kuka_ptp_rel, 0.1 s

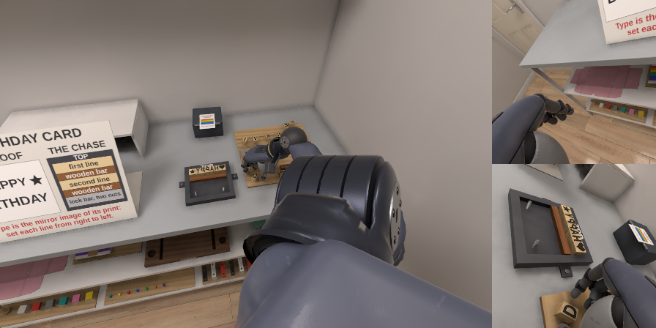R joints -27 25 46 110 55 -70 -30, 312 -520 34, 0 0 -100, 100 0 0, 22, tips 15 21 124, 15 73 125, 7 43 74, -9 40 65, -21 39 59. L joints 57 46 -70 95 38 -62 54, 611 227 99, 0 0 -100, -100 0 0, 96, tips 15 12 123, 21 -106 124, 4 -106 125, -13 -107 122, -28 -104 102. Torso joints 794. Base. Head -60 48. Camera 89 -69 653, 33 -58 -75, -87 -50 0

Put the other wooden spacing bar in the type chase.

R: PTP_REL {A1 1.25, A2 -3.07, A3 -0.24, A4 2.54, A5 -7.71, A6 -0.19, A7 8.35}
R: GRIP(22.3)
